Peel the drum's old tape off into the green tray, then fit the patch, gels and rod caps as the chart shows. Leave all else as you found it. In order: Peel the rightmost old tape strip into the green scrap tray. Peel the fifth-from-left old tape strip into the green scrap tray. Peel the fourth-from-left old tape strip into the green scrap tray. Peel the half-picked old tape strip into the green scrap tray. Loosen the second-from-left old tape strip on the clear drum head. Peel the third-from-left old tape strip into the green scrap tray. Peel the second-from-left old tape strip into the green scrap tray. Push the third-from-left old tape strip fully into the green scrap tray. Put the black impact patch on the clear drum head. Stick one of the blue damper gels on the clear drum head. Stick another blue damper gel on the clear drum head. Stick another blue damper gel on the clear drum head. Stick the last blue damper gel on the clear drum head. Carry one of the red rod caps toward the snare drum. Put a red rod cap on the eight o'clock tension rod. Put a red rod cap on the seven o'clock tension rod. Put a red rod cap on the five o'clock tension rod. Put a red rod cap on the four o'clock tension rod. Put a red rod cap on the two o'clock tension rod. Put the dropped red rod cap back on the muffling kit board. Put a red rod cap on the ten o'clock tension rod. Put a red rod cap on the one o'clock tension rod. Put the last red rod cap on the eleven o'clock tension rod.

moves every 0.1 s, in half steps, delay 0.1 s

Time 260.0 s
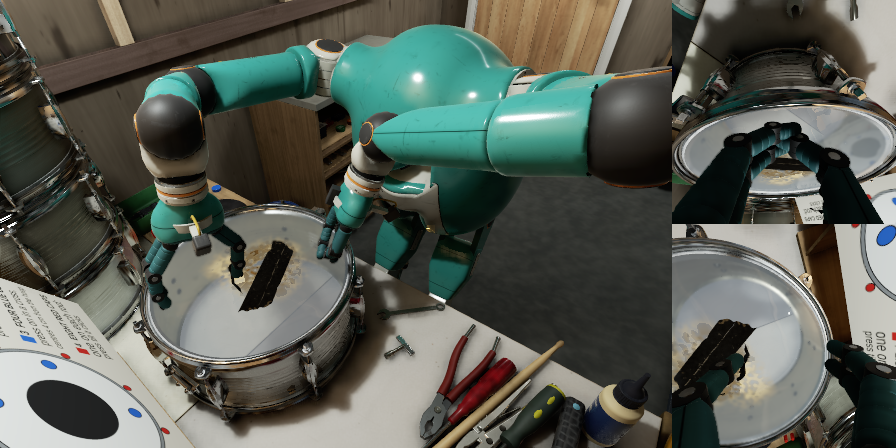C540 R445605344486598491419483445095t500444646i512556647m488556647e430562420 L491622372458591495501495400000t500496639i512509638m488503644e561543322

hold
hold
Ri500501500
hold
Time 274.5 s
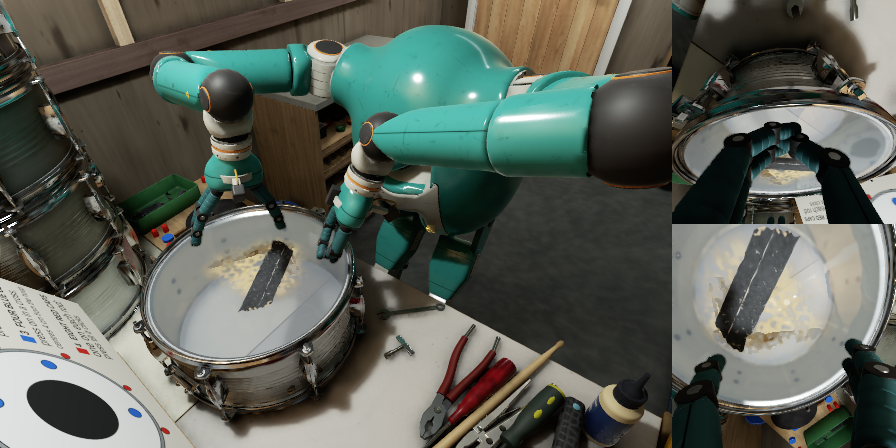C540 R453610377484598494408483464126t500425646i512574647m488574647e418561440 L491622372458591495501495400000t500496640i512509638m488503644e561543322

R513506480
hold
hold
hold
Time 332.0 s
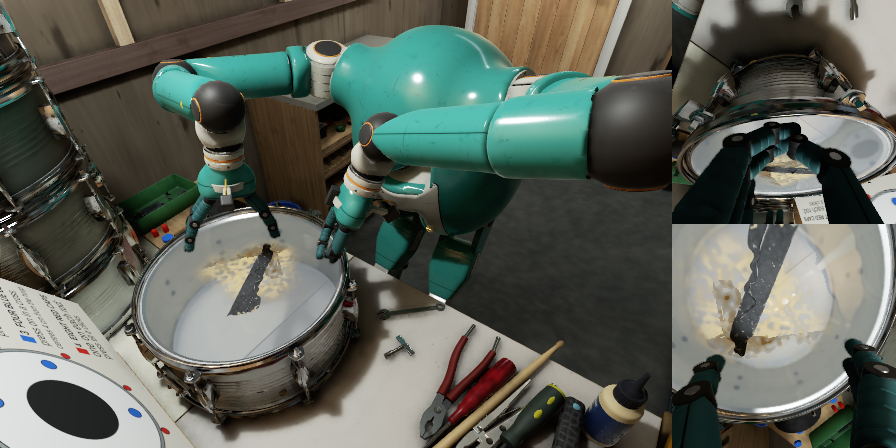C540 R448613378483598494406483471126t500425645i512574647m488574647e416565443 L491622372458591494502495400000t500496639i512509637m488501645e561544322

hold
hold
R496504501500506500500
R495508505500514500500
R494512508502520499500e498496507
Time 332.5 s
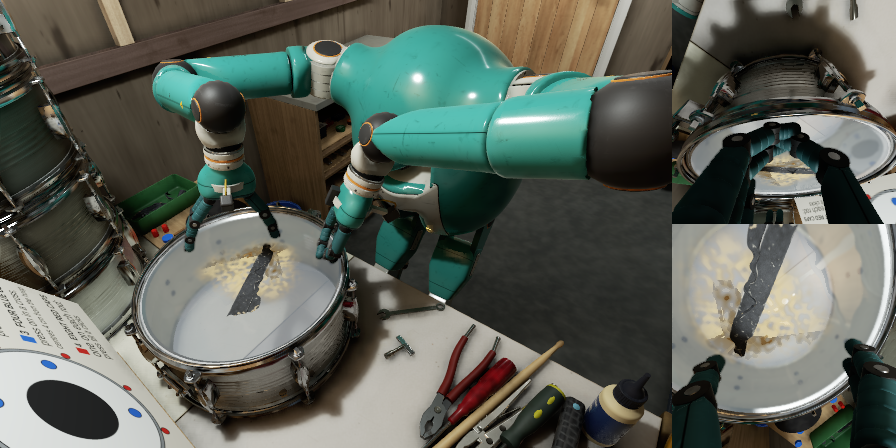C540 R448613378483598495405482474126t500425645i512574647m488574647e416566443 L491622372458591494502495400000t500496639i512509637m488499645e561544322

R492514508502522499500
R493514506500516500500 Lt500500502i500495506m500505497
R495520505500510500500 Lt500495499i500498504m500509495
R498524501
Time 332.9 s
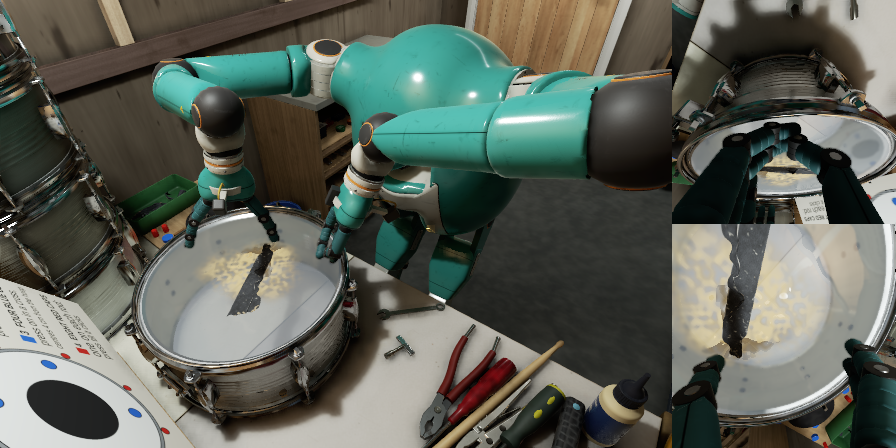C540 R447616380483598497402483487126t500425645i512574647m488574647e415566445 L491622372458591495501495400000t500495639i512509637m488500645e561544322

R499524498
R499518498 Lt500498500i500497505m500506497
Lt500508506i500489509m500497502
Lt500510506i500487509m500495502
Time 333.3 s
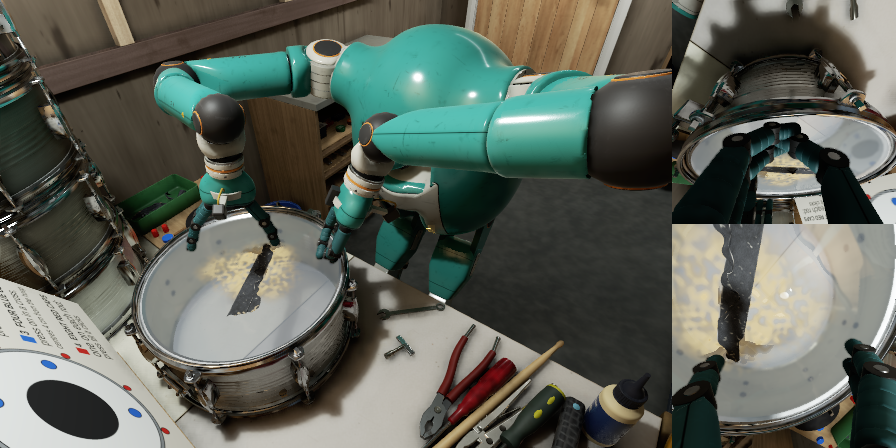C540 R446618380484599497402484488126t500424645i512574647m488574647e415567445 L491622372458591494502495400000t500496639i512509637m488501644e560544322

hold
hold
R499518498
R499522498
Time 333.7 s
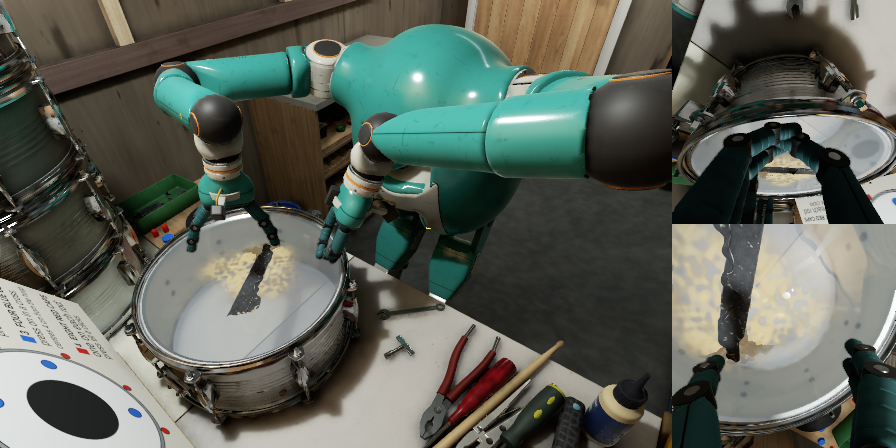C540 R446618380486599497402485488126t500425645i512574647m488574647e415567446 L491622372458591494502495400000t500496639i512510637m488500645e560544322

hold
R502524499t500501501
hold
Lt500502504i500492507m500502499
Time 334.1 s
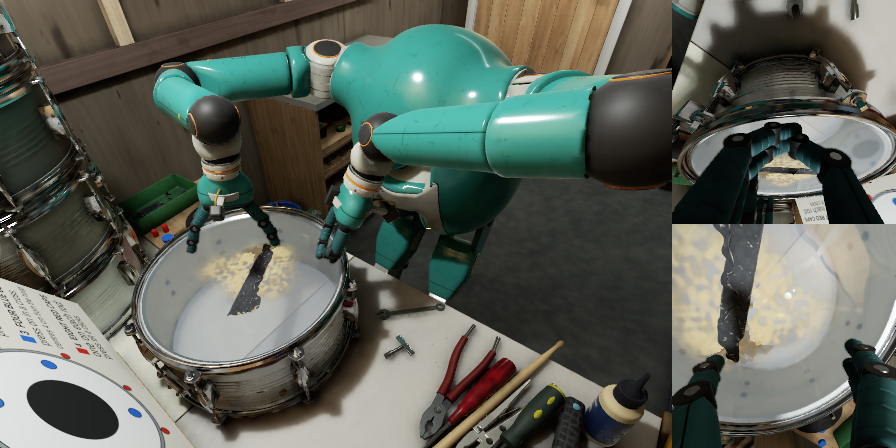C540 R446618380487599497402487488126t500425645i512574647m488574647e415568446 L491622372458591494501495400000t500496638i512510637m488500645e560544322

R502524499t500501500 Lt500497501i500496506m500507497
R499524498
R493526498 Lt500500502i500494506m500504498
R485524498 Lt500504504i500491507m500501500
R481524497 Lt500510506i500487509m500495502
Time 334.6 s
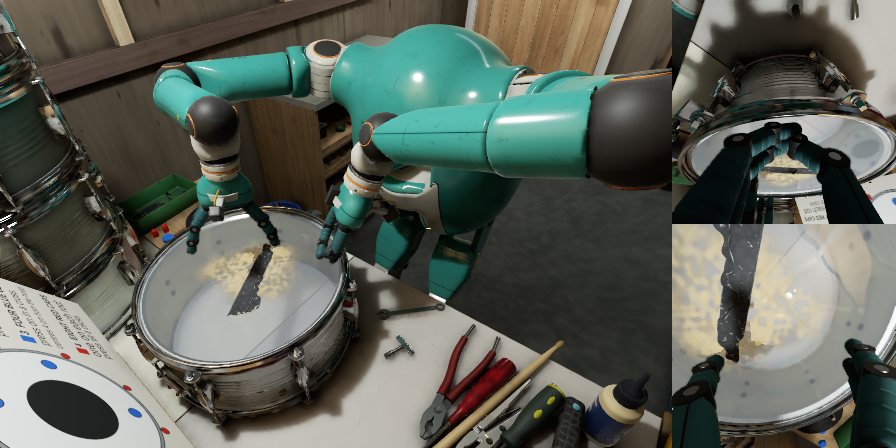C540 R446619380488599497402487488126t500423645i512574647m488574647e415568446 L491622372458591495501495400000t500495639i512509637m488501644e560544322

R478522496t500506503
R478522496t500510505
R476522496t500514507
R474522497t500518508
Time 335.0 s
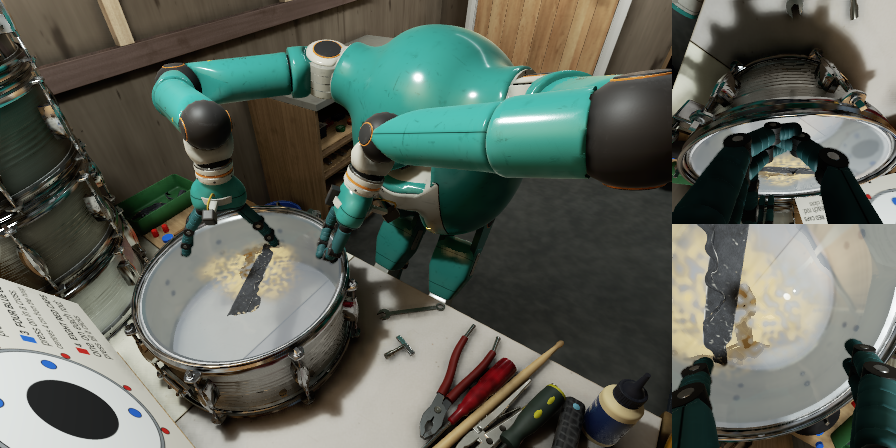C540 R443620380487599497402487487126t500414640i512574647m488574647e414568447 L491622372458591494502494400000t500497639i512509637m488500645e560544322

R470522496t500522510
R468524496t500527512 Lt500500502i500494506m500505498
R465524495t500531514 Lt500490496i500502502m500513493
R462522496t500537515 Lt500491497i500501503m500512494
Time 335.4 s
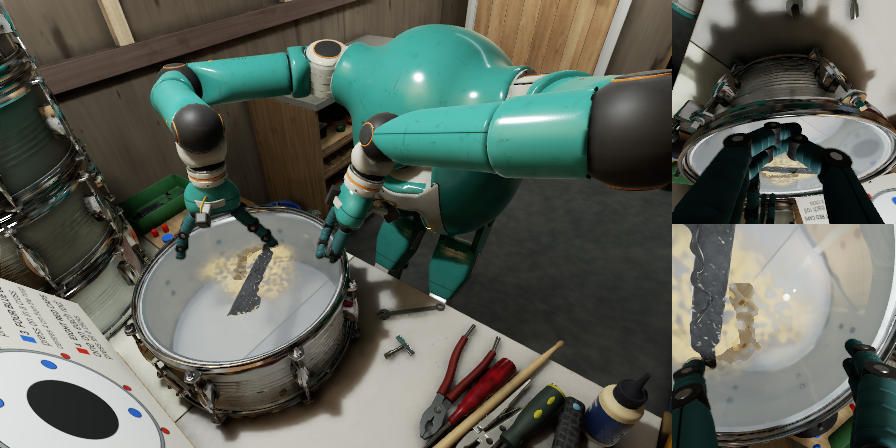C540 R440621379488599497402488487126t500407636i512574647m488574647e414569448 L491622372458590494501494400000t500496639i512509637m488500645e560544322

R460524497t500541516 L505534496t500498501i500495505m500504498
R457526495t500545517 Lt500504504i500491507m500499501
R453524496t500551518 Lt500510506i500487509m500494502
R456524498t500556518 Lm500495502
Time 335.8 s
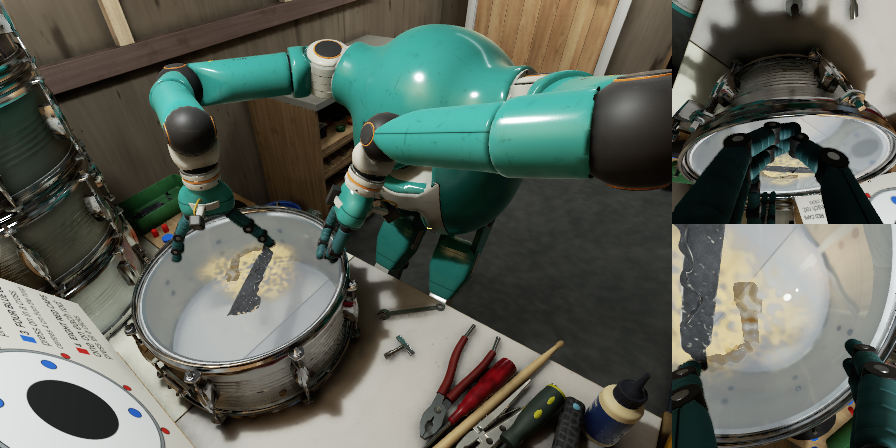C540 R438621379490599497402490486126t500405634i512574647m488574647e414570449 L491622372457590494501494400000t500496640i512509638m488501645e560544322

Rt500556518 L505536496
Rt500554516
hold
R479532500
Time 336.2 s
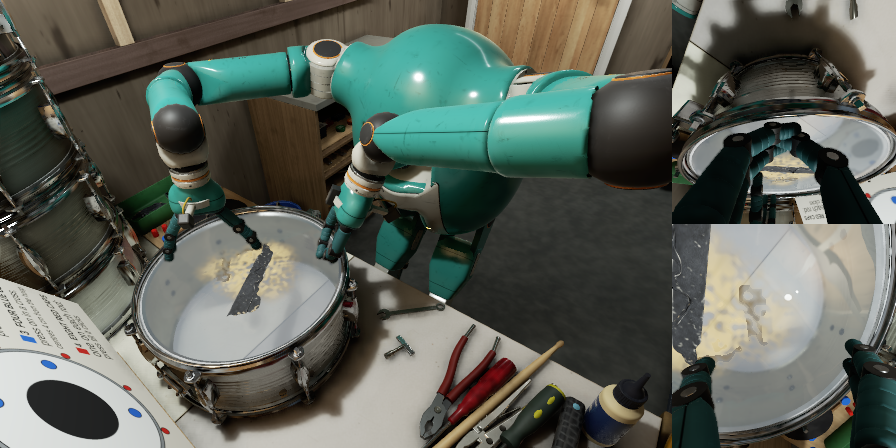C540 R435620379491600497401491487126t500417641i512574647m488574647e413569450 L491622372458590494501494400000t500496640i512509638m488500645e560544322

R477524498t500543510
R475516499 Lt500501502i500493506m500504498
R477510500
R481506499t500531506 Lt500502503i500492507m500502499
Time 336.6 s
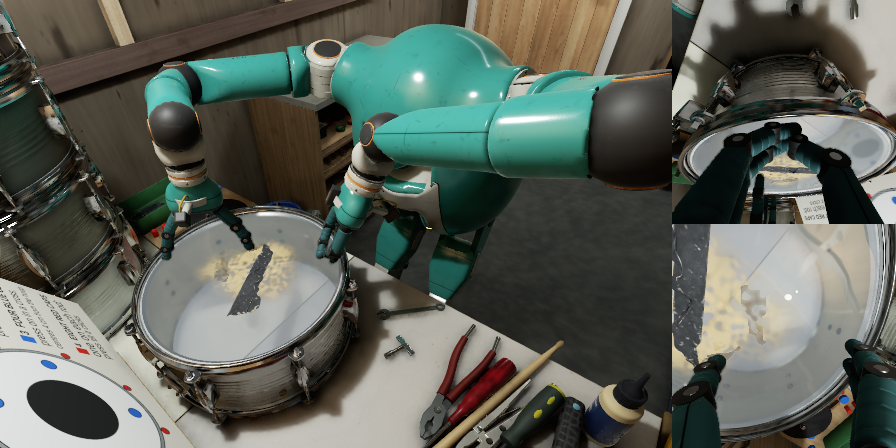C540 R434618379491600497401490487125t500432648i512574647m488574647e413568450 L491622372458590494501494400000t500496639i512509637m488500645e560544322

R485502500t500523504
R489496499t500513502
R491490498t500502501
R497484497t500488499 Lt500504504i500491508m500501500
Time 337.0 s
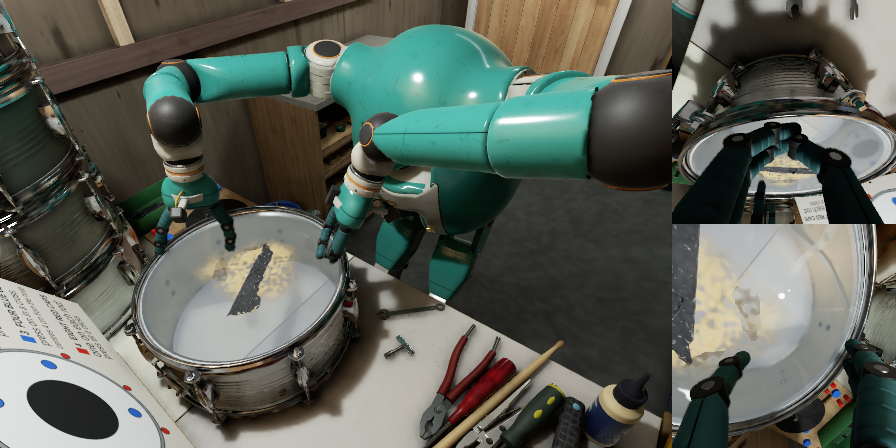C540 R432616379485599498402485488102t500455653i512574647m488574647e414567450 L491622372458591495501495400000t500496639i512509637m488500645e561544322

R499488496t500475495 Lt500505505i500490508m500499500
Rt500475494 L505534496
Rt500482494 Lt500507506i500489509m500498501
hold
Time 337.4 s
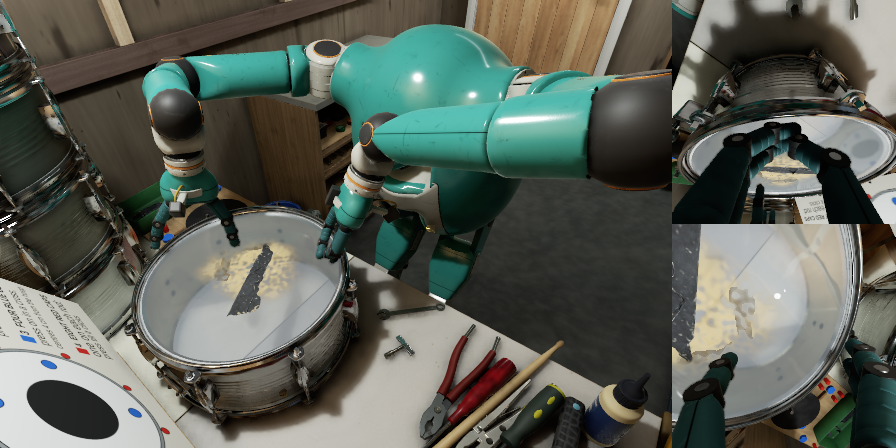C540 R432614379483599498402483488124t500433649i512574647m488574647e414566450 L491622372458591494501495400000t500495639i512509637m488500645e561544322

R499502498500498500500 Lt500509506i500487509m500497501
R505502496500490500500
R511502495500480500500
R519502493500468500500
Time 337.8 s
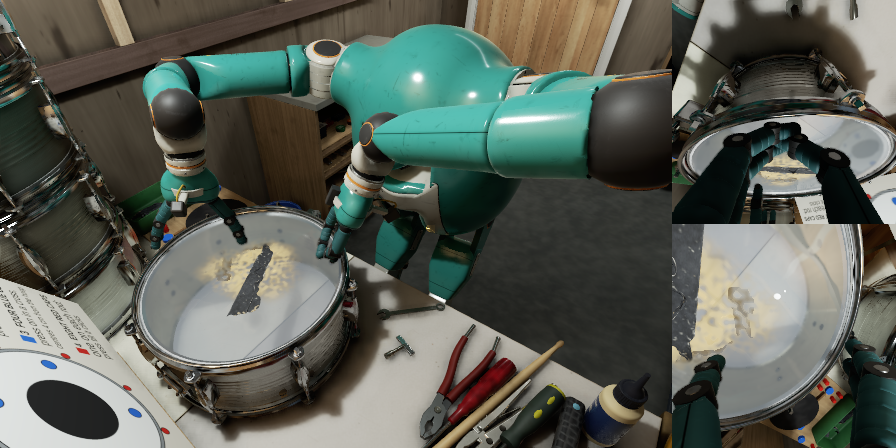C540 R432614379483598497403482485126t500425646i512574647m488574647e414566450 L491622372458591495501495400000t500495639i512509638m488499645e561544322

R525502493500456500500
R533502491501444502500 Lt500507505i500489508m500499500
R537502490501438502500
R539502489498436501500e500498500 Lt500504504i500491508m500501500
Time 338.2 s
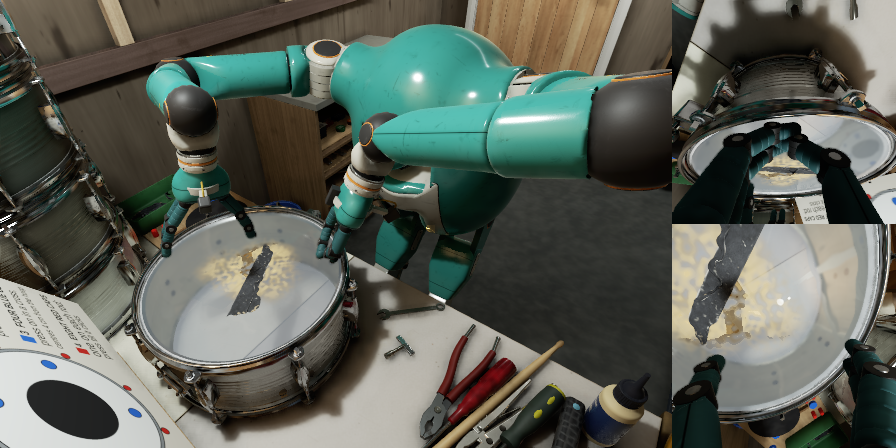C540 R438614377484598491413481455126t500425646i512574647m488574647e414566449 L491622372458591495501495400000t500495639i512509637m488499645e561544322

R537500492498436501500 Lt500502503i500493507m500503499
R537500492500436500500
R537502490500436500500 Lt500504504i500491508m500501500
R536500488498436501500
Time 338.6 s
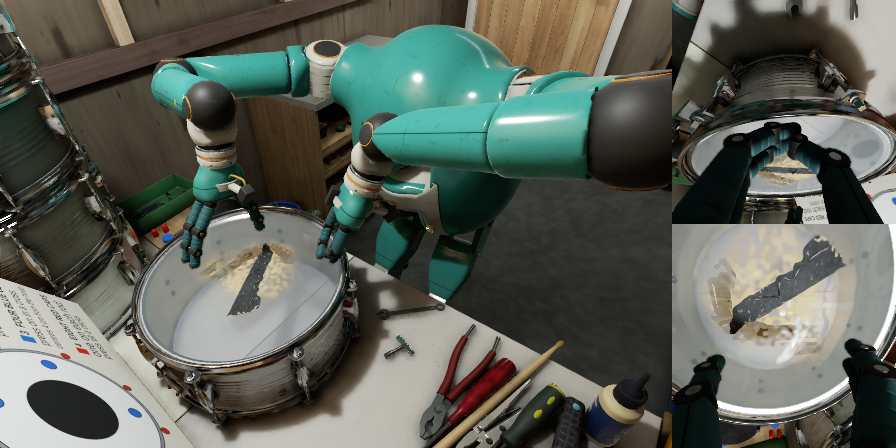C540 R447613376489598484445480419126t500425646i512574647m488574647e414566449 L491622372458591495501495400000t500495639i512509637m488500645e561544322

R537500490498436501500
R537502490498436499500 Lt500507505i500489508m500498500
R537502490499436498500 Lt500509506i500488509m500497501
R537500490499436498500e505502486
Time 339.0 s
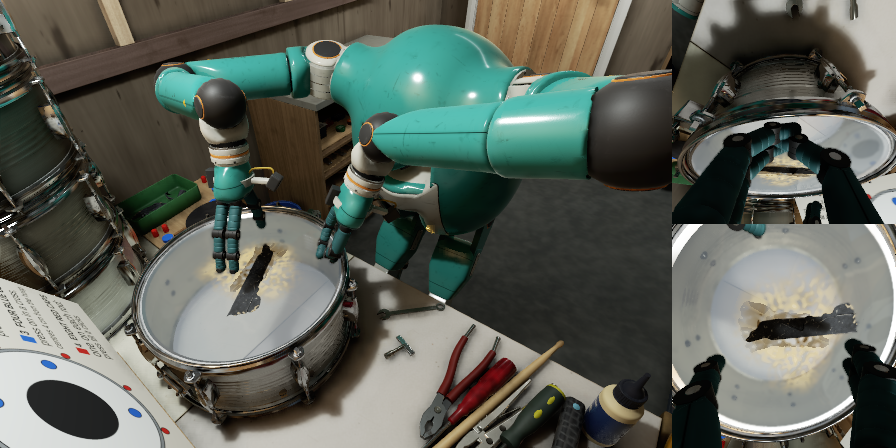C540 R457613374499598479496479402126t500425646i512574647m488574647e415569446 L491622372458591495501495400000t500496639i512509637m488500645e561544322

R536500488498436499500e505500486 Lt500505505i500490508m500501500
R534500489498438501500
R532500489498444501500 Lt500506505m500499500
R523504492499456498500 Lt500509506i500488509m500497501
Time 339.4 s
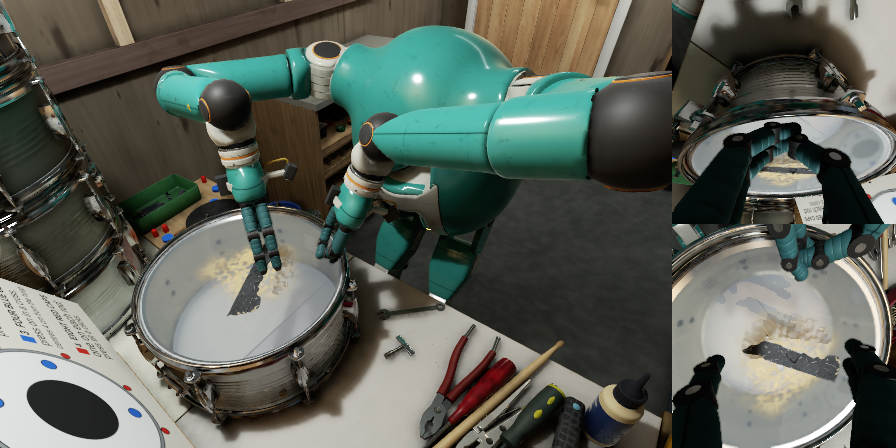C540 R464613372508598480536478409126t500425646i512574647m488574647e415569444 L491622372458591495501495400000t500495639i512509638m488500645e561544322

R515508494499468498500
R507514496500484500500 Lt500507505i500489508m500499500
R503522497500496500500
R501528498 Lt500505505i500490508m500500501
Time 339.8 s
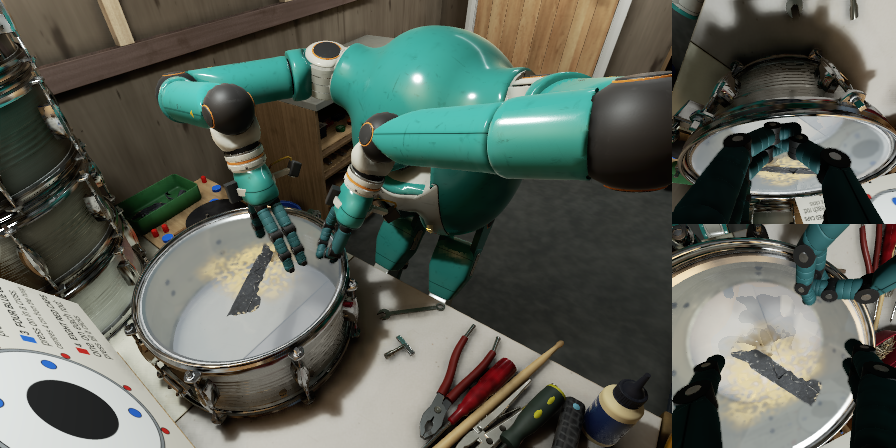C540 R468614371513597482557478421126t500425646i512574647m488574647e416571441 L491622372458591495501495400000t500496639i512509637m488500645e561544322

R499526496 Lt500504504i500491508m500501500
R498520499
R498520499 Lt500509506i500488509m500497501
hold
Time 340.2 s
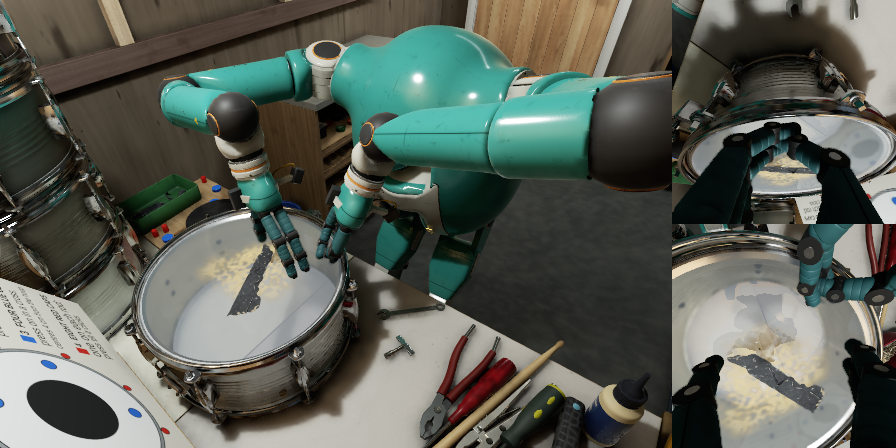C540 R469617371512598482558479421126t500424645i512574647m488574647e417572440 L491622372458590495501495400000t500495639i512509638m488500645e561544322

Rt500502501 Lt500508506m500498501
Lt500507505i500489508m500499500
R496522499
R496526499t500502501
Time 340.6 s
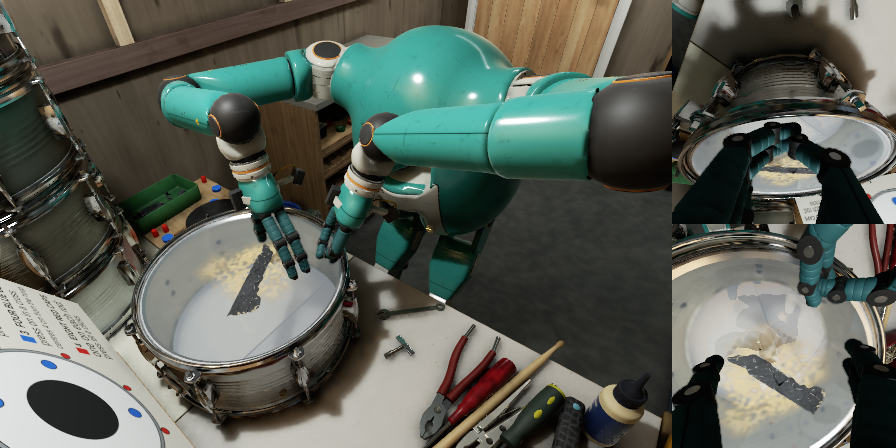C540 R469617371511598484558480421126t500424645i512574647m488574647e417572440 L491622372458590495501495400000t500496639i512509637m488500645e561544322

R496528501t500503501 Lt500505505i500491508m500501500
Lt500502503i500493507m500503499
R496528501
R496528499 Lt500506505i500490508m500499500
